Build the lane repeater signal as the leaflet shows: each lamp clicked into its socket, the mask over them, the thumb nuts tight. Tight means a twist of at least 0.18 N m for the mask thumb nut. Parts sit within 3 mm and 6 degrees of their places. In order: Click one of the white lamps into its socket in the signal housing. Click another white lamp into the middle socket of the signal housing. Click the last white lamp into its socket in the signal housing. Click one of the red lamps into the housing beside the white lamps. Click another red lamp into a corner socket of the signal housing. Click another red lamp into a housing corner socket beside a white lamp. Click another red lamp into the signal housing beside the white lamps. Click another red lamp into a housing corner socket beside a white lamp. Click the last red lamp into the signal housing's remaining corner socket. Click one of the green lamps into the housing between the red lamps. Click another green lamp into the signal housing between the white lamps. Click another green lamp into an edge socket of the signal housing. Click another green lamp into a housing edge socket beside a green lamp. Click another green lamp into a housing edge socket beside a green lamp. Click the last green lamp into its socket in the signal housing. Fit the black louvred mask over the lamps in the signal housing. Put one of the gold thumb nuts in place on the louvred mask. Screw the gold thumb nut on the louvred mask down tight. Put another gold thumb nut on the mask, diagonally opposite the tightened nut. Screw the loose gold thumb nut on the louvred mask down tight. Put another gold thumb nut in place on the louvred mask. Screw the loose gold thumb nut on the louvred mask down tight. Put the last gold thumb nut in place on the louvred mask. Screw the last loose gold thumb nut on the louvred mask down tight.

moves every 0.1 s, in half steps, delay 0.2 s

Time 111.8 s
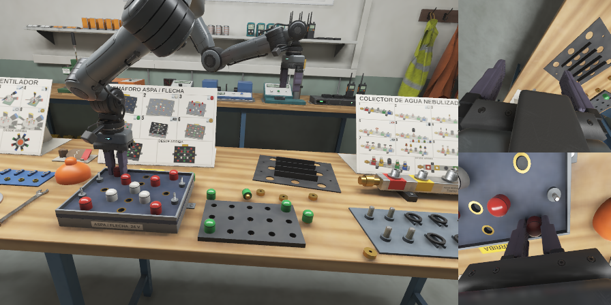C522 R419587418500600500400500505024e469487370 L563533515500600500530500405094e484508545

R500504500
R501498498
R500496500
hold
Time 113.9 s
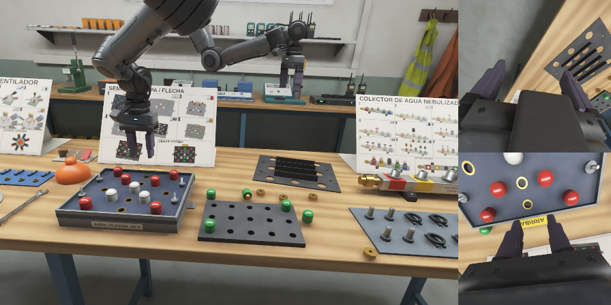C522 R444574422500600500400500509041e483477362 L563533515500600500530500405094e484508545

R603506519
R590516516500504500500
R575526512500504500500
R546538506
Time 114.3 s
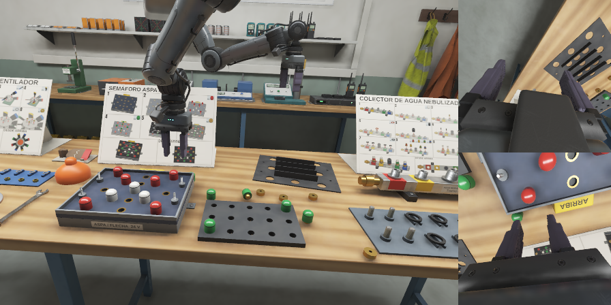C522 R466575426500600500401500513041e495469360 L563533515500600500530500405094e484508545

R522542502
R503528503
hold
R500500500
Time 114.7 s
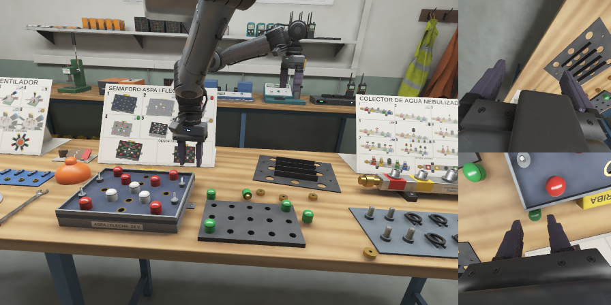C522 R473583427500600500401500513041e498471362 L563533515500600500530500405094e484508545

hold
R500502500
R500510500
R500520500
R500534500
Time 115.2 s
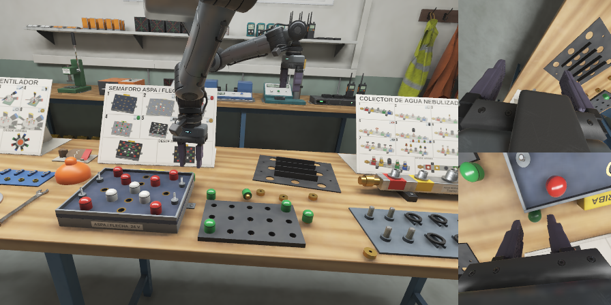C522 R473584427500600500401500513041e498471362 L563533515500600500530500405094e484508545

R500544500
R500540500
R500530500
R500516500
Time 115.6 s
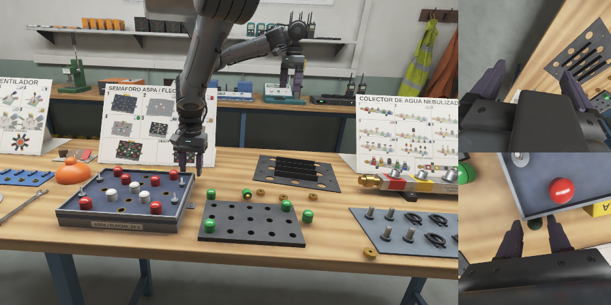C522 R473593427500600500401500513041e497476364 L563533515500600500530500405094e484508545

hold
hold
R500498500500502500460
hold
hold
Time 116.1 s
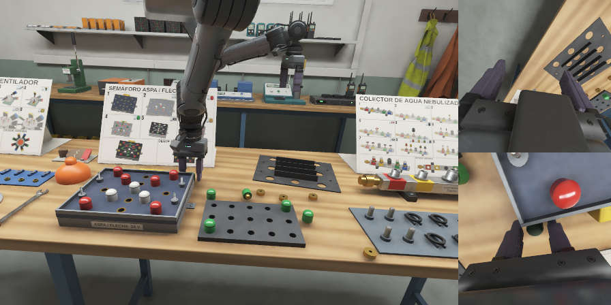C522 R473594427500600500401500514041e496478365 L563533515500600500530500405094e484508545

hold
hold
hold
hold
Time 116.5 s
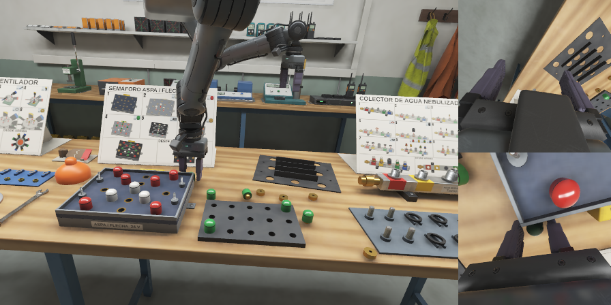C522 R473594427500600500401500514026e496478365 L563533515500600500530500405094e484508545

hold
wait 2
R500476500
R498448499
R492428494
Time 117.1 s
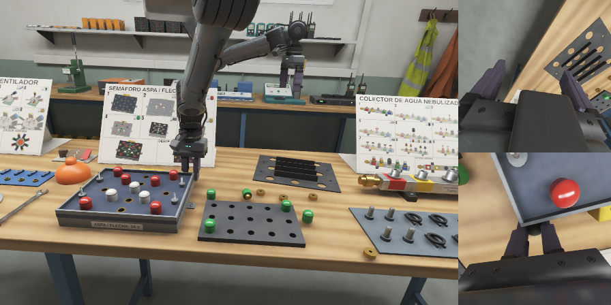C522 R473592427500600500401500514024e497476364 L563533515500600500530500405094e484508545

R486420492
R476440486500506500500
R468466479501514498500
R462482477501524498500
